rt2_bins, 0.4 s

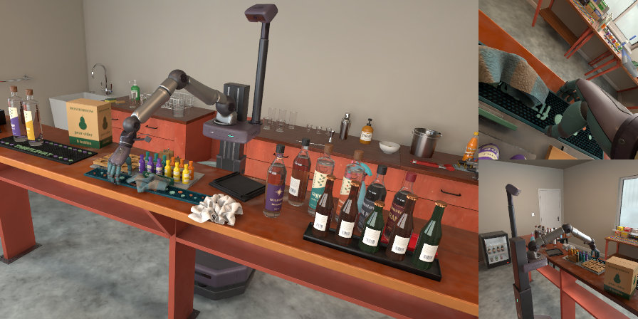R 723 -185 22, -13 -1 -99, 99 4 -13, 73, tips 15 3 125, 21 90 126, 4 90 125, -12 89 122, -27 91 108. Base. Camera 1826 760 674, -88 -32 -35, -37 92 9

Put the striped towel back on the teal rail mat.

0 118 127 128 129 128 124 101 128 128 128 128 127 128 128 128 128 128 130 128 128 128 128 128 128 128
